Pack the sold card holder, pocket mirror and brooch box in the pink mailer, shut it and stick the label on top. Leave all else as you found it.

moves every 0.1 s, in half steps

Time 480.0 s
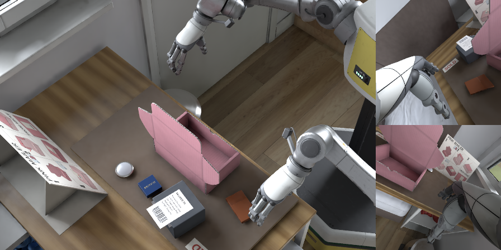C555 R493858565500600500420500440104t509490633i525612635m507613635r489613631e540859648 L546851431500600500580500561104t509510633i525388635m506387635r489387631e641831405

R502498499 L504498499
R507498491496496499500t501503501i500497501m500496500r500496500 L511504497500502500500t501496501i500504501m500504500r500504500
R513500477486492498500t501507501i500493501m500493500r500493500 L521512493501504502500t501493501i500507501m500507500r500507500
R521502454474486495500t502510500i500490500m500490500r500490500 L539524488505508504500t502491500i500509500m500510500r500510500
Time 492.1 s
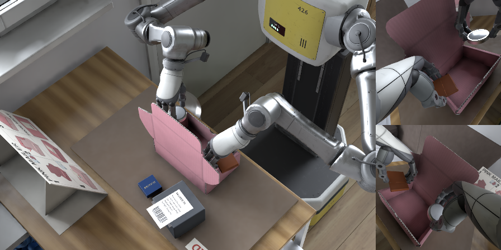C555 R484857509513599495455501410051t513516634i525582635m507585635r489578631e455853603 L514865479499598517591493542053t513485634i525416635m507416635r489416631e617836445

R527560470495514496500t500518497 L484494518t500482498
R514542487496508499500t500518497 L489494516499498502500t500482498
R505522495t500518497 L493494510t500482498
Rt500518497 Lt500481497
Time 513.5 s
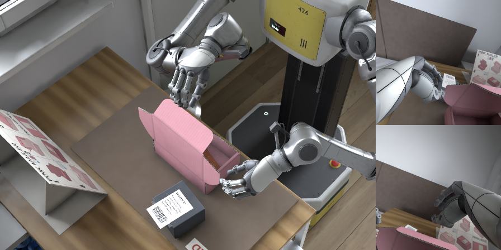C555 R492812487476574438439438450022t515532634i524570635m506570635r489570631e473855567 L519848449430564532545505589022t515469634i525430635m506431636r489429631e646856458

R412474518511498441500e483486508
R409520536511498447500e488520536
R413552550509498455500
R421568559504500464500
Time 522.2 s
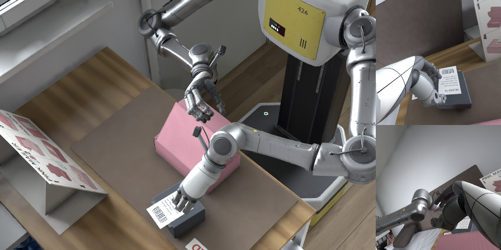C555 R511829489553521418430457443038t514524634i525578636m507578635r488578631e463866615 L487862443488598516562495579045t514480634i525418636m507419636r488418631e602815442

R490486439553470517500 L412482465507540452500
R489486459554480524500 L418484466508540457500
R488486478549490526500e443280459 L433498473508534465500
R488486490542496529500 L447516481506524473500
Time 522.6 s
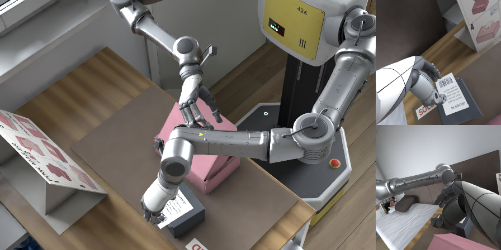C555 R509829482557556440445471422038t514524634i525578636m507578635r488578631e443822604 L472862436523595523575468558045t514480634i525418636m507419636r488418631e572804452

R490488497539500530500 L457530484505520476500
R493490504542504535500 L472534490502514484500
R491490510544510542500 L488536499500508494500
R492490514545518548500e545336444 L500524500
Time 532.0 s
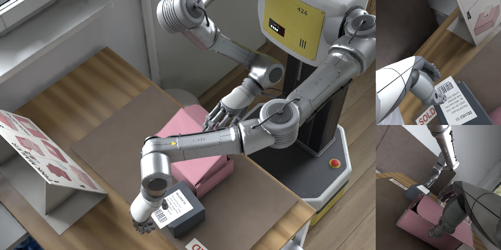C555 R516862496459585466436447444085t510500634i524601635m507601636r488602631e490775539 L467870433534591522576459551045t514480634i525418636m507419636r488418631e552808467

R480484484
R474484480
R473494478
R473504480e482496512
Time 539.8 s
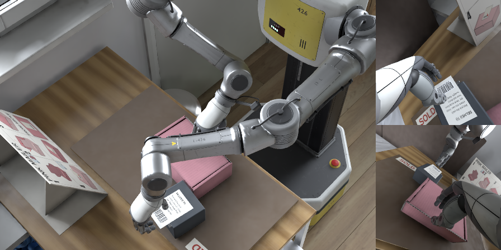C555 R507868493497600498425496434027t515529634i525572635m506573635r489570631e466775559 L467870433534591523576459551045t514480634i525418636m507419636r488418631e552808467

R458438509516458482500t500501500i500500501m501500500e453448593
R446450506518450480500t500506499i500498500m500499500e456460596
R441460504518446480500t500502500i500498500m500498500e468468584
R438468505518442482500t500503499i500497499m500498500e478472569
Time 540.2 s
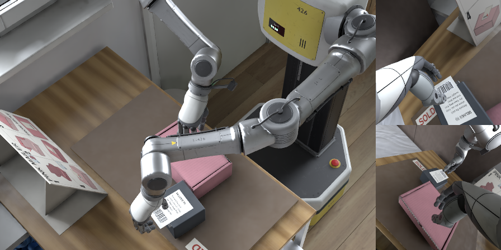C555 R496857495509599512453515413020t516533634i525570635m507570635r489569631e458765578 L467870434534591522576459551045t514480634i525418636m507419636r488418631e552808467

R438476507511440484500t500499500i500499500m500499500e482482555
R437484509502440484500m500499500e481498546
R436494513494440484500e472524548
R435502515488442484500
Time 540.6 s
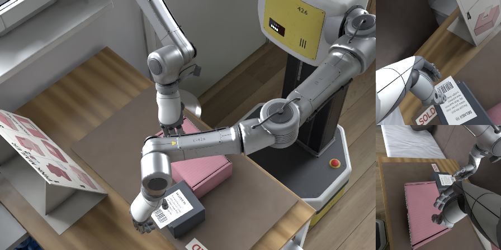C555 R483854497513597521498521402020t516533634i525569635m507569635r488569631e453764590 L467869434534591522576459551045t514480634i525418636m507419636r488418631e553808467

R436506519483442487500
R442510523482440491500
R444510528480440496500
R448508529480442503500
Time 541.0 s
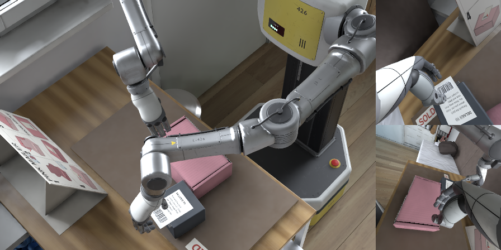C555 R469856501512598513541507409020t516533634i525569635m507568635r488569631e445779601 L467869434534591522576459551045t514480634i525418636m507419636r488418631e553808466

R457506525481452507500
R472504519486464506500e491536508
R487502511493480504500e498514501
Re500506494
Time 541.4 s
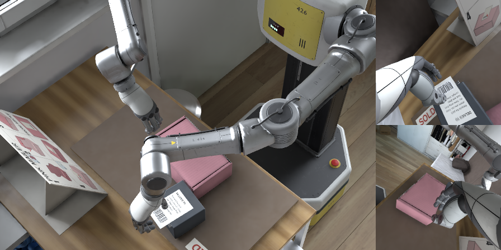C555 R462857505506600504564499423020t516533634i525569635m507568635r488569631e443786605 L467869434534591522576459551045t514480634i525418636m507419636r488418631e553808466

hold
hold
hold
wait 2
R504496499
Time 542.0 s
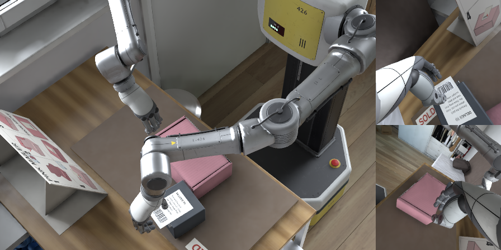C555 R462857505506600504564499423020t516533634i525569635m507568635r488569631e443786605 L467869434534591522576459551045t514480634i525418636m507419636r488418631e553808467

hold
R504498499
hold
hold
L505510504
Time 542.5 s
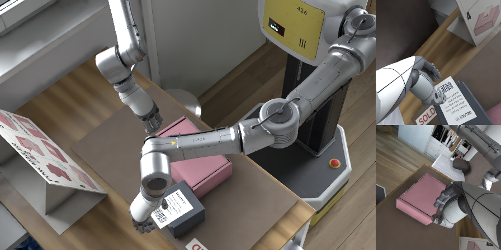C555 R462857505506600504564500423020t516533634i525569635m507568635r488569631e443786605 L467869434534591522576459551045t514480634i525418636m507419636r488418631e553808467

L505520504
L516522509
L527516516
L531510517
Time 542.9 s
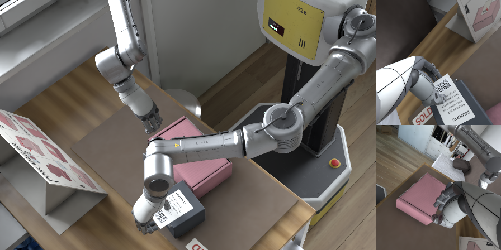C555 R462857505506600504564499423020t516533634i525569635m507568635r488569631e443786605 L468874435535591522576459551045t514480634i525418636m507419636r488418631e557810463

L529502516t500497500i500503500m500502500r500502500
Lt501494500i500506500m500506500r500505500
L505492504i500506500r500505500
L500492500502500501500t501495500i500506500m500506500r500505500
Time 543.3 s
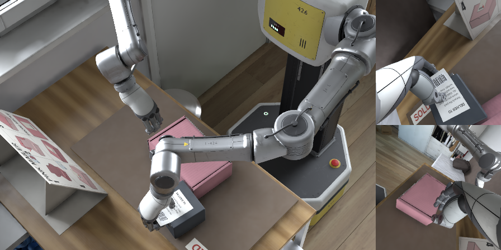C555 R462857505506600504564500423020t516533634i525569635m507568635r488569631e443786605 L472874437534591522576459551035t514475634i525424636m507424636r489423631e561811459

L500492500t501496500i500506500m500506500r500505500
L502490501t501496500i500507500m500506500r500505500
L502490501t501496500i500507500m500506500r500505500
L502490501t501496500i500502499m500501499r500505500
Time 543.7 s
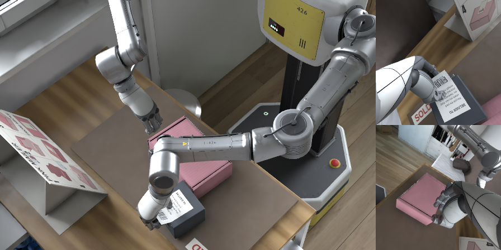C555 R462857505506600504564500423020t516533634i525569635m507568635r488569631e443786605 L471873437534591523576459550025t515470634i525430636m507429636r489429631e561810460

L502490501t501496500r500505500
L502490501t501496500r500505500
L502492499t501496500i500499500m500499500r500505500
L502494499t501496500r500505500
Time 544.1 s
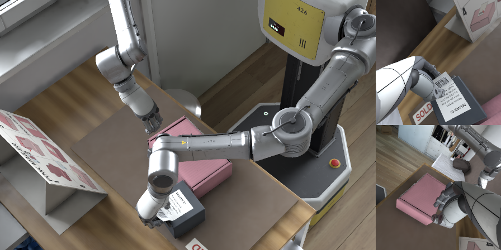C555 R462857505506600504564500423020t516533634i525569635m507568635r488569631e443786605 L471871436534591523576459551019t516465634i525430635m507429635r489435631e560809460

L502492501t501496500r500505500
L502492501t501496500r500505500
L500492500t501496500r500505500
L500492500r500505500
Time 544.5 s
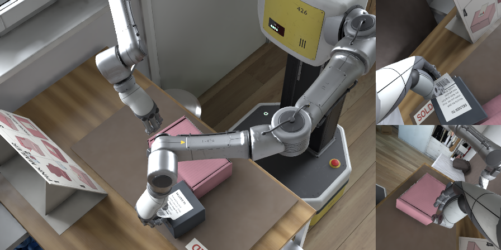C555 R462857505506600504564500423020t516533634i525569635m507568635r488569631e443786605 L470870436534591523576459550015t517460634i525430635m507429635r489441632e559808461

L502492501t500497500
L504494501t500497500
Lt500497500
L504496501t501497500
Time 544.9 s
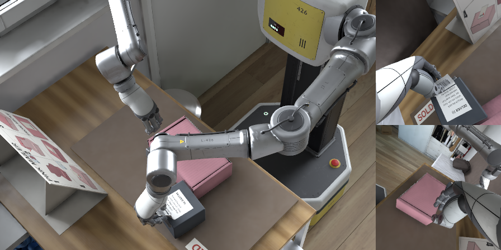C555 R462857505506600504564500423020t516533634i525569635m507568635r488569631e443786605 L470869436534591523576459550011t517457634i525430635m507429635r489445632e559808461

Lt500501500r500492500
Lt500497499i500503500m500502500r500490500
Lt500500501i500501500m500501500r500502500
Lt500498500i500504500m500504500r500505500
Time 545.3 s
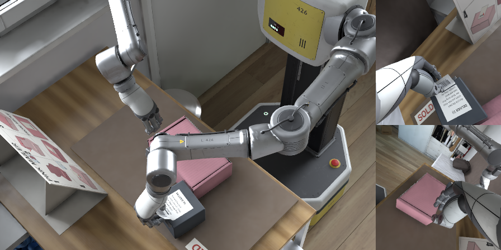C555 R462857505506600504564500423020t516533634i525569635m507568635r488569631e443786605 L470869436534591523576459551008t518455634i525431635m507430635r489437631e559808461

Li500505500m500505500
Lr500503500
Li500505500m500505500r500502500
L504490501i500505500m500505500
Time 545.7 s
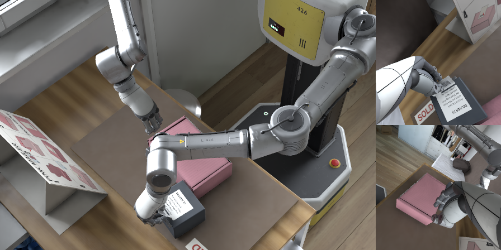C555 R462857505506600504564500423020t516533634i525569635m507568635r488569631e443786605 L470869436534591523576459550002t518454634i525437635m507436635r489445632e559808461

L502476501i500505500m500505500
L502458501i500506500m500505500
L502446501t500501500i500506499m500505500e487468509
L501440504500504500500i500502499m500501500
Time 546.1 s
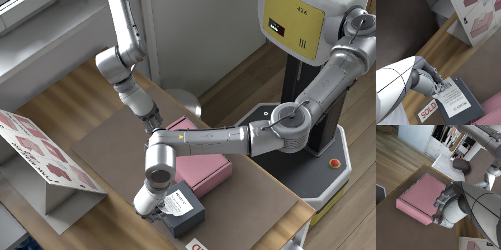C555 R462857505506600504564500423020t516533634i525569635m507568635r488569631e443786605 L470863436534591523576459551000t518455634i525442636m507441636r489445632e559803461

L500430508499516498500t501494498i499502499m500500499r500502500
L501436519499532496500t501488496i499503498m500500498
L506456531500548494500t501487495i499505498m499502498
L511474541499558489500t501489497m499503499
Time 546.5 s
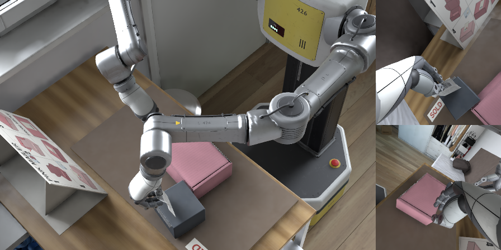C555 R462857505506600504564500423020t516533634i525569635m507568635r488569631e443786605 L469849439540590514584457533000t518454634i525442635m507440635r489447632e557797463

L514486546498562487500t501490497i498507498m500504499
L516492546498562487500t501491497
L518496547498562485500t501491496m500504498e483494516
L520498545498560485500t501490496e488492513
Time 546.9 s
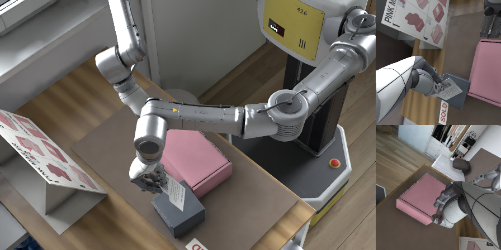C555 R462857505506600504564500423020t516533634i525569635m507568635r488569631e443786605 L473847448550586490586449493000t518454634i525442636m507441635r489447632e555795464

L522498548496560486500t501490496
L526498547495562488500t501490497
L529496546494562490500t500490497
L531498546494562492500t500490497
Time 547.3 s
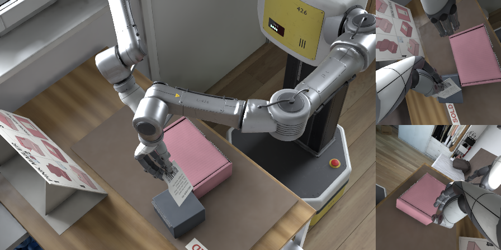C555 R462857505506600504564499423020t516533634i525569635m507568635r488569631e443786605 L476847455548581466572442462000t518454634i525442636m507441635r489447632e557794463

L531498546493562494500t500490496
L532498547493562494500t500490496e516494488
L532498547491560493500t500490496
L531498544489560495500t500490496
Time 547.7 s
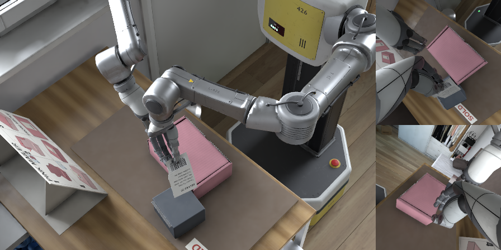C555 R462857505506600504564499423020t516533634i525569635m507568635r488569631e443786605 L482846466526575440541435436000t518454634i525442636m507441635r489447632e562792459

L531500544487560494500t500490496
L531502544485560494500t500490497m500503499
L529504544483560495500t500490497
L529504544482558497500t500490497
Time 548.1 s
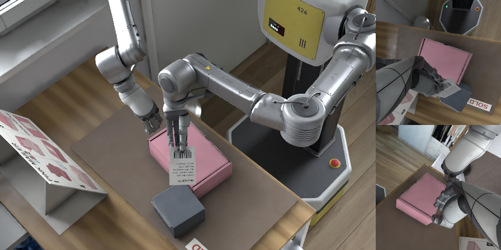C555 R462857505506600504564499423020t516533634i525569635m507568635r488569631e443786605 L487847475496567426507426433000t518454634i524442636m507441635r489447632e565792457

L530504542482558499500t500490496
L528504541479558500500t500490496e512492493
L526506539479558502500t500490496
L526508539480560503500t500490496
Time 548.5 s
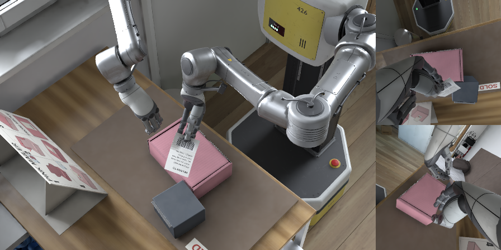C555 R462857505506600504564499423020t516533634i525569635m507568635r488569631e443786605 L491847483462554425481416449000t518454634i524442636m507441635r489447632e568790455

L526510539482560503500t500490496
L524512532486554504500t500490496
L521518527489544503500t499490497i499506498
L516516517493530502500t499490497
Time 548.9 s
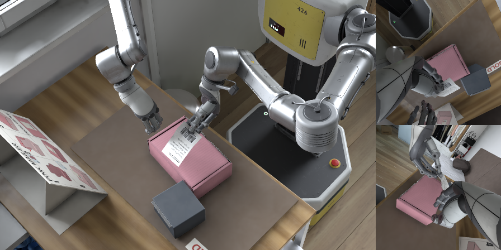C555 R462857505506600504564500423020t516533634i525569635m507568635r488569631e443786605 L494850491433545441467411470000t518454634i524442636m507441635r489447632e573792452

L506508508t499490497
Lt499490496
L502500501500500500500t499490496
L504498501t499490496
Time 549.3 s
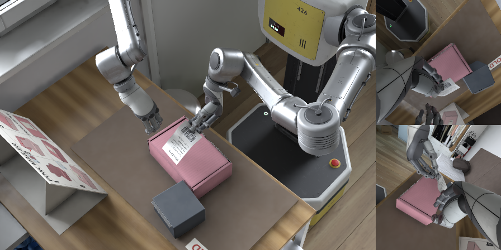C555 R462857505506600504564500423020t516533634i525569635m507568635r488569631e443786605 L495851493429544445465410473000t518454634i525442636m507441635r489447632e574793451

Lt499490496
R507498496 L502504501t499490496
R517502484 L503518503t499490496
R532506469 L505532505t499490496
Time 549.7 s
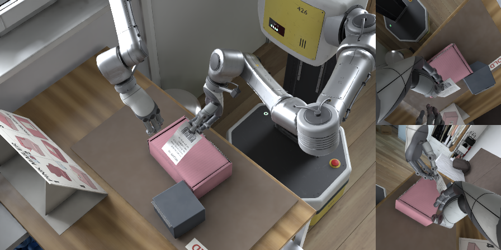C555 R463857503506600504564500423020t516533634i525569635m507568635r488569631e443787603 L495853493430544445465410473000t518454634i525442636m507441635r489447632e574794451

R549510452 L509538507502498499500t499490496
R560514442e514504435 L514542508506498493500t499490497
R563514439e518504428 L518542511510500488500t499490497
R562516443e520508431 L517536513510502488500t499490497
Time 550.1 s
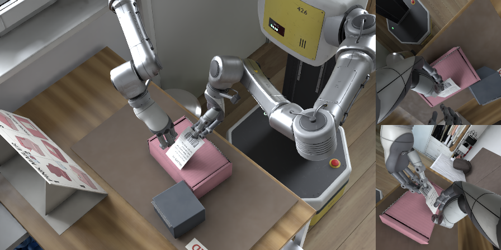C555 R475860491506600505564500424020t516533634i525569635m507568635r488569631e446787591 L497863495432550446461413469000t518454634i525442636m507441635r489447632e573800452

R557526454 L514530510509500490500t499490496
R547530472 L509520507506500493500t499490496
R531532492 Lt499490496
R521532508 L501502502501500498500t499490496
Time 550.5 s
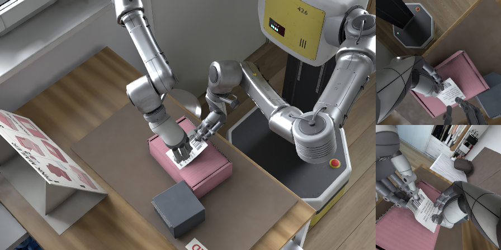C555 R484867484506600505564500423020t516533634i525569635m507568635r488569631e449790582 L499868496435555448457417465000t518454634i525442636m507441635r489447632e573802452

R515528515 L498502499t498490496
R513524512 L497502497t498490496
R509522507 L497502497t498490497
R505516504 L499502498t499495498i500503499m500502499
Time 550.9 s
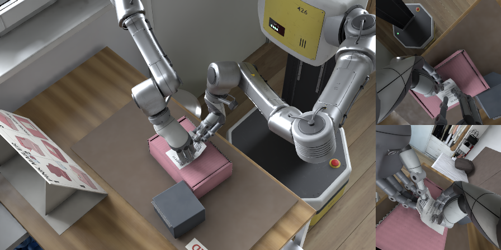C555 R487872486506600504564499423019t516533634i525568635m507568635r488569631e448792582 L498869495435556448456417465000t518454634i525441636m507441635r489447632e572803452

Re502506492 Lt500499500i500501500m500501500
Lt500500499i499500500m500499500r500499500
Li499500500
Rt500500501m500501501 Lt500500499i500499499m500499499r500498500
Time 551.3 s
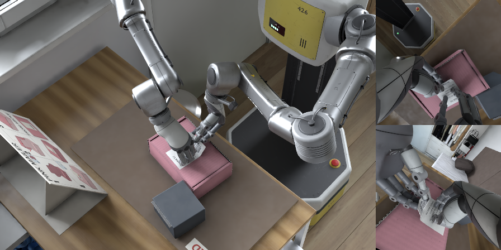C555 R487873486506600504564499423019t516533634i525568635m507568635r488569631e448792582 L498869495435556448456417465000t517456634i524440637m507439636r489446632e572803452

Lt500501500r500498500
Lt499505500i500496499m500496499r500495500
Lt499509501i500492499m500492500r500491500
Rm500501501 Li500492499m499492500r500491499
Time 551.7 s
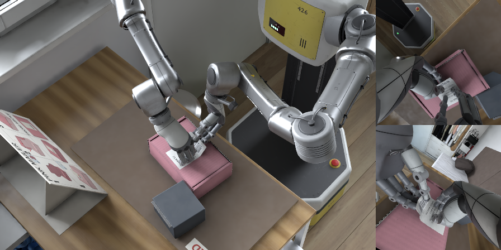C555 R487873486506600504564500423019t516533635i525568635m507568635r488569631e448791582 L498869495435556448456417465010t517460634i525435636m507434635r489441632e572803452

Rt500499500 Li500495499m499494500r500492500
Rm500502501 Lt500502500
Li500502500
Li500503501
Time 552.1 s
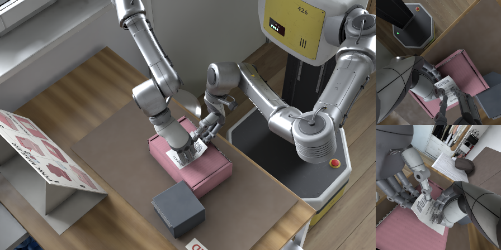C555 R487873486506600504564500423019t516533634i525569635m507568635r488569631e448791582 L498869495435556448456417465018t516465634i525430635m506430635r489433631e572803452

L501498502m500499501
Rt500499500 Li500502500
L500496500
L498494499
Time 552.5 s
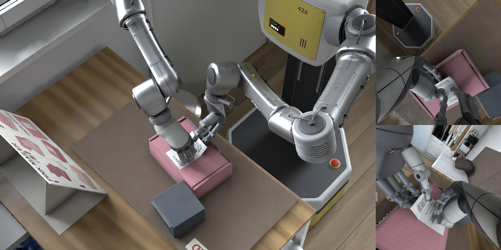C555 R487873486506600504564500423019t516533634i525568635m507568635r488569631e448791582 L498868495435556448456417465018t516465634i525432636m506430635r489433631e572803452

L498494499i500502500m500501500
Rm500503502 L500494500m500503500
Lm500504500
L502496501
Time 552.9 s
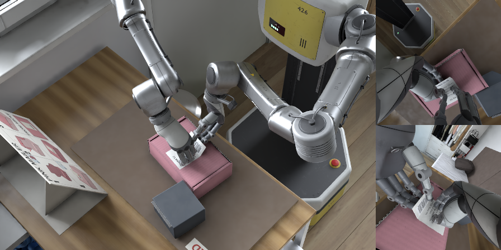C555 R487873486506600504564499423019t516533634i525569635m507568635r488569631e448792582 L497868495435556448456417465016t516465634i525433636m506432636r489433631e572802452

Rm500504502 L503496503i500502499
L507498506i500500499
L512500508i500499500
L516500511
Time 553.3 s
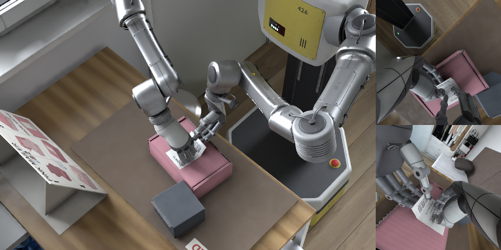C555 R487873486506600504564499423019t516533634i525568635m506568635r488569631e448792582 L499867496435556448456417465015t516465634i525434635m506434636r489433631e572802452

L517498513
L520498516
L522500517
Rm500505502 L522500517
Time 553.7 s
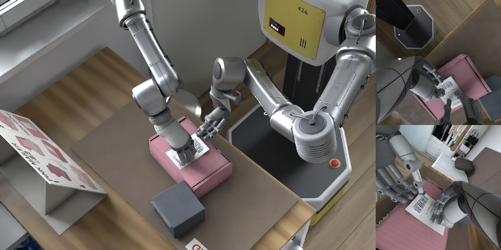C555 R487873486506600504564499423019t516533634i525569635m506568635r488569631e448792582 L503867499435556448457417465016t516465634i525434635m506434636r489433631e573802452

L522500517
L517500513
L509500507
hold
